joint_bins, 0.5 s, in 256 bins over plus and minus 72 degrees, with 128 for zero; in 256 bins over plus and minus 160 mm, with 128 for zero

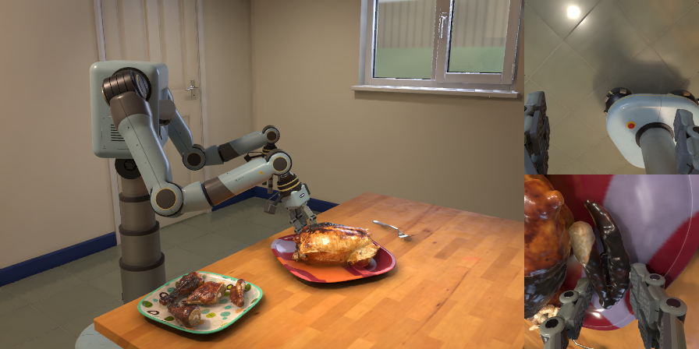R joints 22 23 96 20 -90 -35, 556 -391 788, 40 -6 -92, -54 79 -29, 36. L joints 26 0 88 0 -113 0, 492 242 738, -5 0 -100, 0 -100 0, 104. Torso joints 388. Camera 322 -1674 1303, 7 96 -25, 100 -8 -2

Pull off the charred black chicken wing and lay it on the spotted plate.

133 135 140 135 110 131 82 128 128 128 128 128 128 255 128
